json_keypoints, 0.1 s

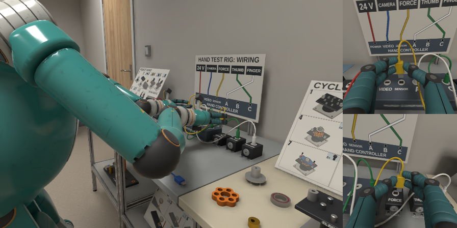R 624 -177 906, 98 -2 -18, 1 -98 19, 9, tips 0 -13 145, 12 12 146, -12 14 147. L 621 24 922, 100 4 -7, 3 -99 -10, 10, tips 0 14 145, 12 -12 146, -12 -14 146. Base. Camera 26 -729 1126, 54 80 -25, 83 -56 1
{"right": {"points": [505.8, -174.9, 927.3, 623.7, -162.9, 903.2, 624.1, -191.7, 908.9], "thumb": [0.0, -13.1, 144.7], "index": [11.5, 12.3, 146.1], "middle": [-11.5, 14.4, 146.8]}, "left": {"points": [501.1, 20.2, 930.5, 621.2, 9.8, 921.0, 620.3, 39.2, 923.9], "thumb": [0.0, 13.9, 144.6], "index": [11.5, -11.9, 146.1], "middle": [-11.5, -13.6, 146.0]}, "base": [0.0, 0.0, 0.000]}

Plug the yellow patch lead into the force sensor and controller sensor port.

{"right": {"points": [524.1, -166.6, 906.5, 642.9, -163.9, 887.1, 642.3, -183.4, 891.3], "thumb": [0.0, 6.3, 134.8], "index": [11.5, -2.4, 140.0], "middle": [-11.5, -3.2, 139.7]}, "left": {"points": [522.0, 12.8, 918.0, 641.2, 10.3, 901.2, 640.4, 30.1, 904.2], "thumb": [0.0, -6.4, 134.6], "index": [11.5, 3.3, 139.5], "middle": [-11.5, 1.9, 139.5]}}
